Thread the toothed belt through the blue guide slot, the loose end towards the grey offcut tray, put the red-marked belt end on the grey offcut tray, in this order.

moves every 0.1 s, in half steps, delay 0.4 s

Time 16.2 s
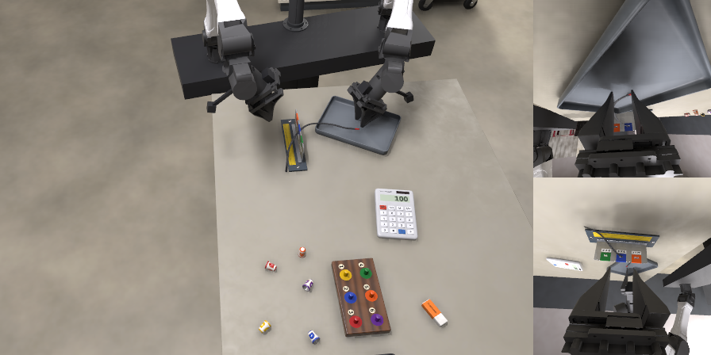C552 R510736490560580505491501600038 L575761508441577476529492405030

L529420508
L533408506
L530418506
L522436508
L513458506
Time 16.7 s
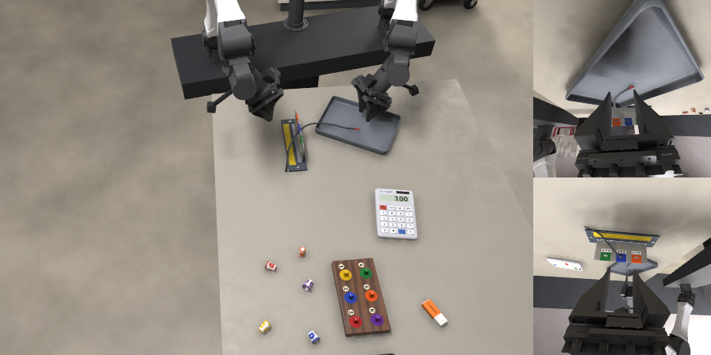C552 R510736490560580505491501600038 L580750510441577476529493405038

L505476503499500502503
hold
hold
hold
hold
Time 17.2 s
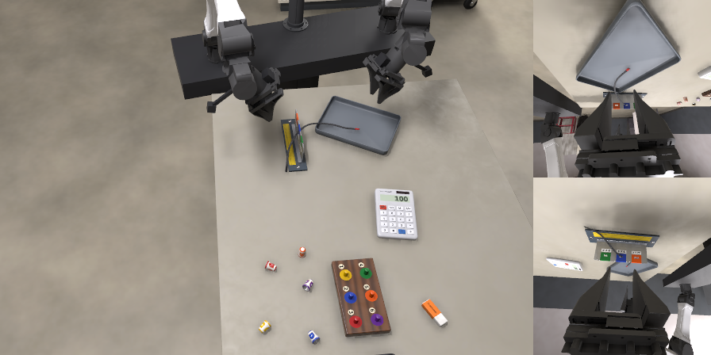C552 R510736490560580505491501600038 L584739512441577476529493405041

hold
hold
hold
hold
hold
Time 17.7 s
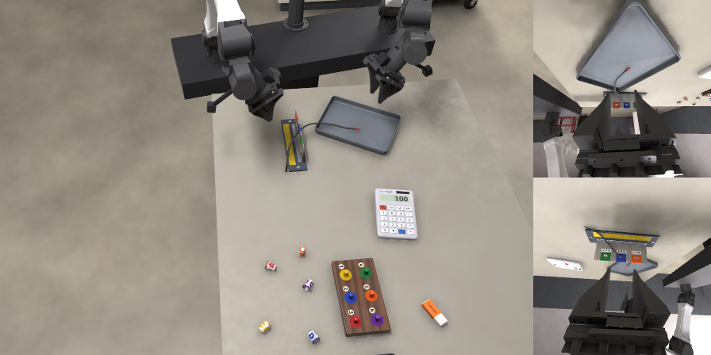C552 R510736490560580505491501600038 L584739512441577476529493405041

hold
hold
hold
hold
hold
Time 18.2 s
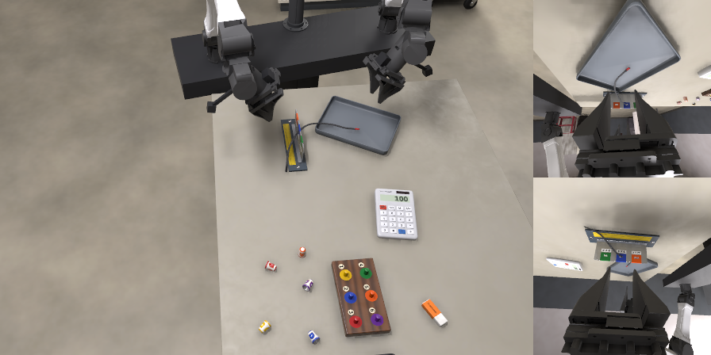C552 R510736490560580505491501600038 L584739512441577476529493405041

done
